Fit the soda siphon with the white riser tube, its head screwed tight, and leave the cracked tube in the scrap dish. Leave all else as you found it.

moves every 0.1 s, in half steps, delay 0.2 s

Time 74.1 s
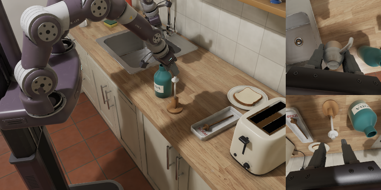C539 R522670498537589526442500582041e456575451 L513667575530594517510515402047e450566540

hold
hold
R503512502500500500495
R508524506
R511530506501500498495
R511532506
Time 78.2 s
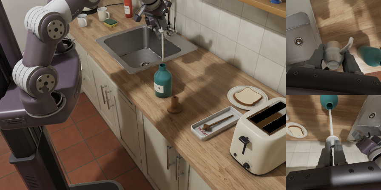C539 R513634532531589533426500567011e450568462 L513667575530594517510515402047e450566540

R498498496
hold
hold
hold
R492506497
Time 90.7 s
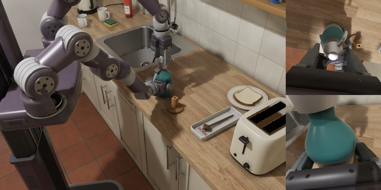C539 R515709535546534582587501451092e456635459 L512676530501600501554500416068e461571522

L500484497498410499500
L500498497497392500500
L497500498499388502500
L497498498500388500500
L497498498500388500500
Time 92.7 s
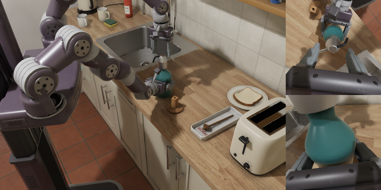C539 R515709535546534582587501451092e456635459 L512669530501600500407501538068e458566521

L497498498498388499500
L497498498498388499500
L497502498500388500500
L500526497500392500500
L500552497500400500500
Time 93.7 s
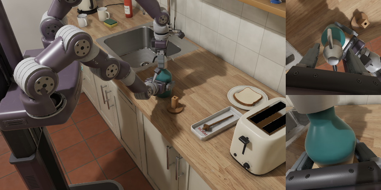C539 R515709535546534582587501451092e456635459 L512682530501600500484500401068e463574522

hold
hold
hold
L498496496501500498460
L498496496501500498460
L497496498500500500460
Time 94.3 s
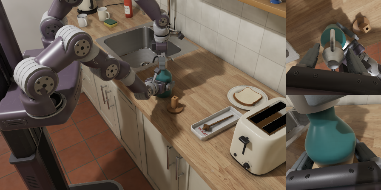C539 R515709535546534582587501451092e456635459 L512684530500600500493500400068e463575522

L498498499500500500490
L498498499500528500490
L498498496500574500490
L498498496500608500500
L498498496502618501500
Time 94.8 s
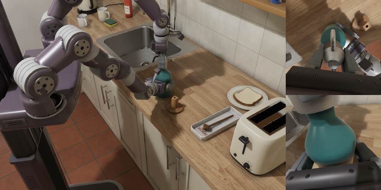C539 R515709535546534582587501451092e456635459 L512684530501600500479500402047e463575522

L497498498500622500500
L497498498500622500500
L497498498501622498500
L497498498503622500500
L500498497503622500500
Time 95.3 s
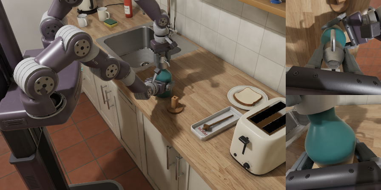C539 R515709535546534582587501451092e456635459 L512684530500600500404500473047e463575522

L500498497500620500500
L498498499500620500500
L497498498501622498500
L497498498501622498500
L498498496501622498500
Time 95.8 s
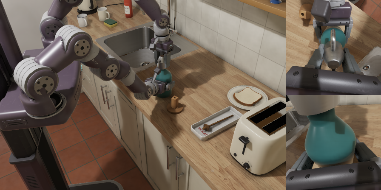C539 R515709535546534582587500451092e456635459 L512684530500600500432500574047e464576522

L500498497500622500500
L500498497500622500500
L497498498500622500500
L497498498500620497500
L498498496500620497500
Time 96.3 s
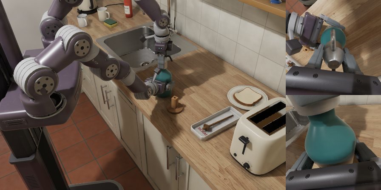C539 R515709535546534582587500451092e456635459 L512684530500600501536499593047e464576522

L498498496500622500500
L498498496500622500500
L498498496500622500500
L497496498500622500500
L497496498500622500500
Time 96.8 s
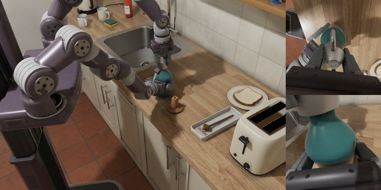C539 R515709535546534582587501451092e456635459 L512684530500600501599500510047e464576522

L497496498500620500500
L497496498500620500500
L497496498500596500521
L497496498500548500500
hold
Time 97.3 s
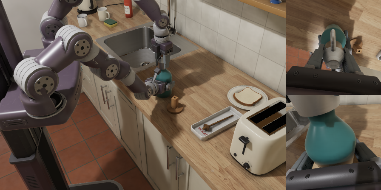C539 R515709535546534582587501451092e456635459 L512684530501600500556500417049e463576522

hold
L498482496500476500500
L498450496500430500500
L497430498500396500500
L497428498500382500500
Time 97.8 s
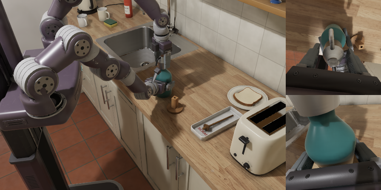C539 R515709535546534582587501451092e456635459 L512682530501600500556500417068e463575522

L497446498500380500500
L497472498500382500500
L497492498500384500500
L500498497498382499500e506498499
L498498496498382499500
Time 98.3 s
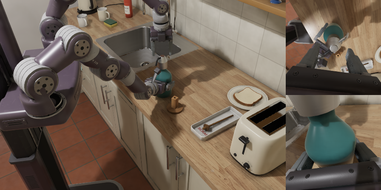C539 R515709535546534582587501451092e456635459 L512669530501600501600499508068e458567521

L497498498500384500500
L497500498500384500500
L498498496498384499500
L497498498498384499500
L497496498500384500500
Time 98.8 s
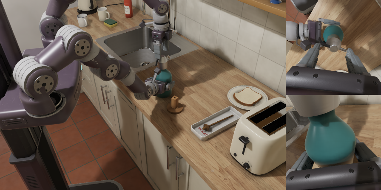C539 R515709535546534582587501451092e456635459 L512669530501600501541499591068e458566521

L498512499500382500500
L500542497498380499500
L497562498498380499500
L497564498498380499500
L498548499498402499500
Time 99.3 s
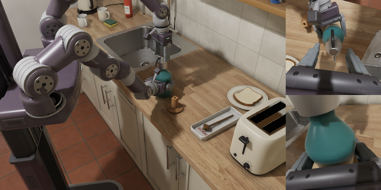C539 R514709535546534582587501451092e456635459 L512675530501600501439500579068e460569522

L500526497501440498500
L498508496501474498500
hold
L497498498
L497498498500500500500
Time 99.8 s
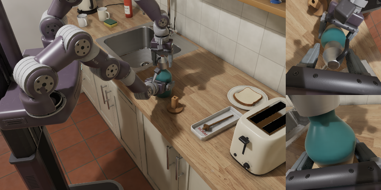C539 R515709535546534582587501451092e456635459 L512684530501600501405501530068e464575522

hold
hold
L498498499500500500488
L497498500500500500460
L497498500500500500460
L496498499500500500490
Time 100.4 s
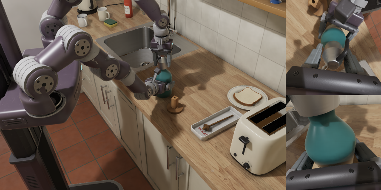C539 R515709535546534582587501451092e456635459 L512684530501600500405501530047e464575522

L497498498500500500490
L497498498502508501490
L497498498502546501500
L497498498500586500500
L497498500500604500500
L498498499502608501500
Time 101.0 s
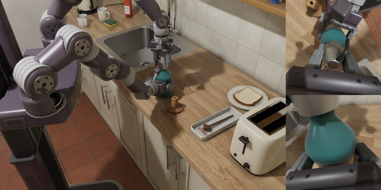C539 R515709535546534582587501451092e456635459 L512684530501600500409500542047e464575522

L498498499502610501500
L497498498503610500500
L497498498503610500500
L498498499503610500500
L498498499502610501500
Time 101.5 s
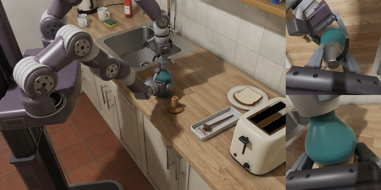C539 R515709535546534582587501451092e456635459 L512684530501600500484500599047e464576523

L498498499503610500500
L497498498501610498500
L497498498501610498500
L497498498503610500500
L498498499503610500500
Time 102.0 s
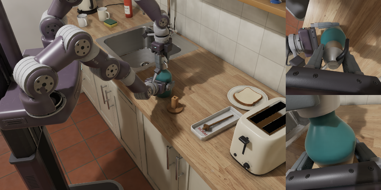C539 R515709535546534582587501451092e456635459 L512685530500600500575500567047e464576523

L498498499501610498500
L498498499501610498500
L497498498501610498500
L497498498501610498500
L497498498501610498500
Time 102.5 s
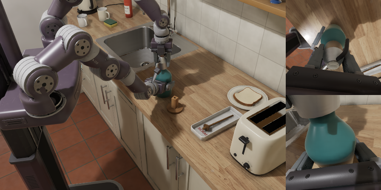C539 R515709535546534582587500451092e456635459 L512685530500600500596500473047e464576523

L497498498500602500521
L497498498500566500500
hold
hold
L500492497
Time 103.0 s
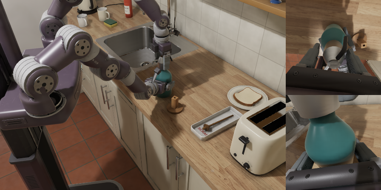C539 R515709535546534582587501451092e456635459 L512685530500600500541500409068e464576523

L500466497500492500500
L498438496500482500500
L497426498500472500500
L497434498500460500500
L497460498500432500500
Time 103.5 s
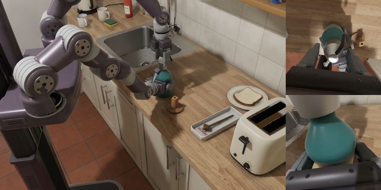C539 R515709535546534582587501451092e456635459 L512679530500600500545500411068e462572522

L497484498500404500500
L497496498500390500500
L500498497500388500500
L498500496500388500500
L497498498500388500500
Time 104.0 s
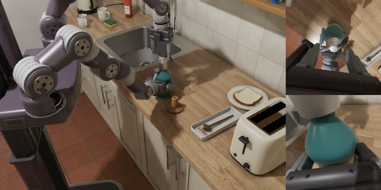C539 R515709535546534582587501451092e456635459 L512670530501600500591499459068e458567522

L497498498500388500500
L497498498500388500500
L497498498500388500500
L498498496500386500500
L498498496500386500500
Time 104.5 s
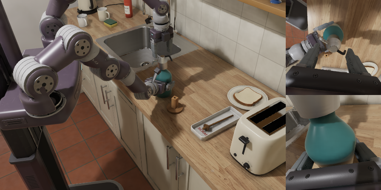C539 R515709535546534582587501451092e456635459 L512670530500600501583499556068e458567522

L497498498500388500500
L498498499498388499500
L498498499500388497500
L497496498500388500500
L497496498500388500500
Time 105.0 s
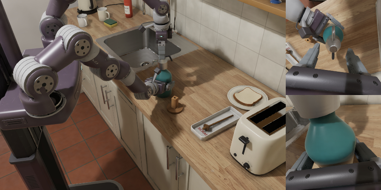C539 R515709535546534582587501451092e456635459 L512670530500600500495500600068e458567522

L498498496500388500500
L498498496500388500500
L497498498500386500500
L497498498501386498500
L497498498501388498500
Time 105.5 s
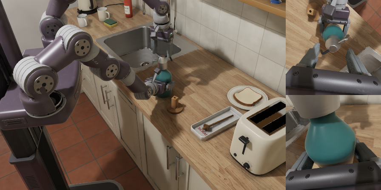C539 R515709535546534582587501451092e456635459 L512670530500600500412500548068e458567522

L498498496498388499500
L500498497498388499500
L498502499500390500500
L497526498500394500500
L497552498501400498500
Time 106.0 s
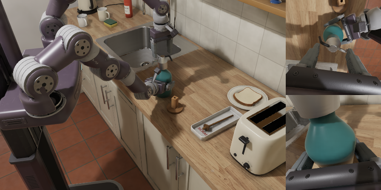C539 R515709535546534582587501451092e456635459 L512670530500600500414500449068e458567522

L497564498501414498500
L498558496500430500500
L497538498500454500500
L498516499501474498500
L497502498501488498500
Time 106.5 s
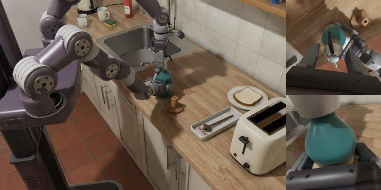C539 R515709535546534582587501451092e456635459 L512682530500600500480500402068e463575522

hold
hold
hold
L498498499500500500460
L498498499500500500460
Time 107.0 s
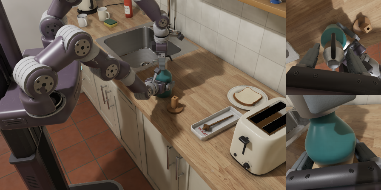C539 R515709535546534582587501451092e456635459 L512685530500600501493501400068e464576522

L498498496500500500460
L497498498500500500490
L497498498500524500490
L497498498500568500490
L497498498500600500500
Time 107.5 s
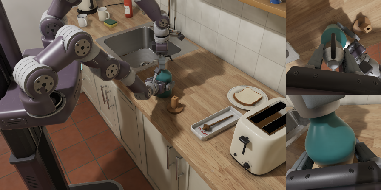C539 R515709535546534582587501451092e456635459 L512685530500600500491500400047e464576522

L498498496500610500500
L498498496500610500500
L498498496500612500500
L497498498500612500500
L497498498500612500500
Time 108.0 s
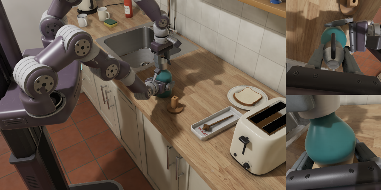C539 R515709535546534582587501451092e456635459 L512685530500600501416501445047e464576522

L497498498500612500500
L498498496500612500500
L498498496500610500500
L497498498500610500500
L497498498500612500500
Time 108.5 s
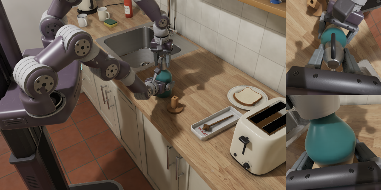C539 R515709535546534582587501451092e456635459 L512685530501600500410501543047e464576523

L497498498500612500500
L497498498503612500500
L497498498501612498500
L497498498500610500500
L497498498502610501500
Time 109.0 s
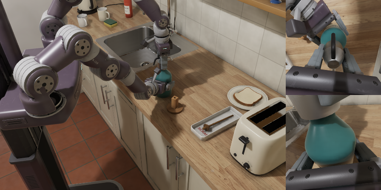C539 R514709535546534582587500451092e456635459 L512685530501600500488500599047e464576523

L497498498503612500500
L497498498501612498500
L497498498501602498500
L498498499501586498500
L498498499501572498500
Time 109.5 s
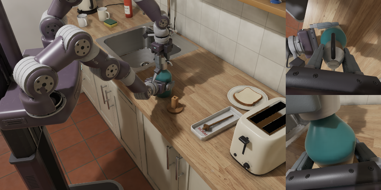C539 R514709535546534582587500451092e456635459 L512685530500600500577500563047e464576523

L498498499501566498500
L497498498501566498500
L497498498500570500500
L495498496500558500500
L495500496502534501500
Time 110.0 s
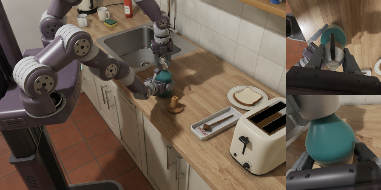C539 R515709535548534581586501449092e455635459 L512685530501600500600499506047e464576523

hold
hold
hold
R496498502500494500510 L494500495499506502528
hold
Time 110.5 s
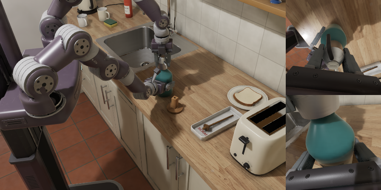C539 R515709535548534581586501449091e455635459 L512685530501600501599499488047e464576523

hold
hold
R492496491 L498484499
R486490479 L497458498
R479484465 L497432498
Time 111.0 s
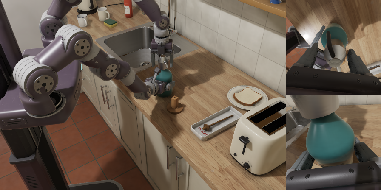C539 R515709535546534582587501451094e456635459 L512685530500600500599500485075e464577523

R473480456 L495416496
R472478452499500502500e488466473 L488416496501500496505e484472498
R470476448496500502500 L477430494501500488500
R468472444492498504500 L467442494505500478513
R464470439488498506500 L458452492504500472500
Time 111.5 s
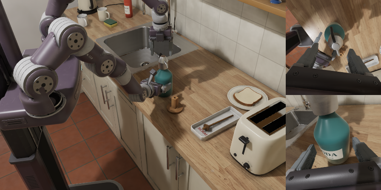C539 R509704526546535582587501451094e453627454 L511668530503600500599498485080e457567522

R465470442487500507500 L456462491504500472506
R470472448488500509500 L459468491504500475500
R479480463492500507500 L472478493504500482500
Re517466508 L487490497e487482497
R499500494497500500500e523482516 Le504490501
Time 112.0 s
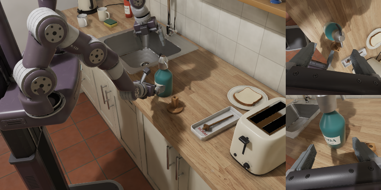C539 R501697511543545578587501451094e449612447 L501657528526596504596475485094e438553519

hold
L500500500500500500500
hold
hold
hold
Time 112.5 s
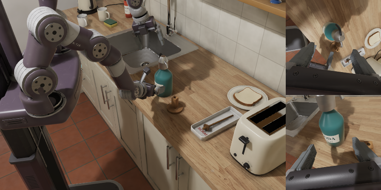C539 R501697510543547577587500451094e452608448 L500657529527596504595474485094e436551518

hold
R502498501
hold
hold
hold
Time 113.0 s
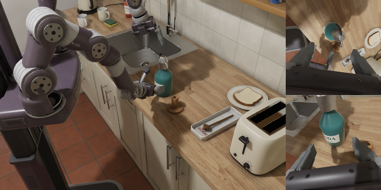C539 R501697511543547577587500451094e452608448 L500657528527596504595473485094e436551518

hold
hold
R498498499
hold
hold
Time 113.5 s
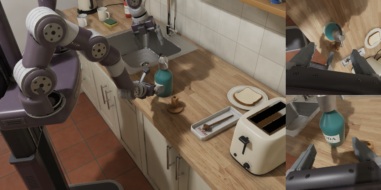C539 R501697511543547577587500451094e452608448 L500656528528596504595473485094e436551518

hold
hold
hold
hold
hold
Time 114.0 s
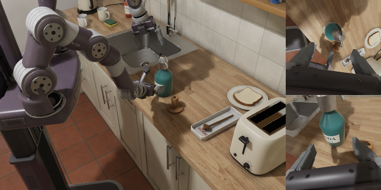C539 R501697511543547577587500451094e451608448 L500656528528596504595473485094e436551518

done
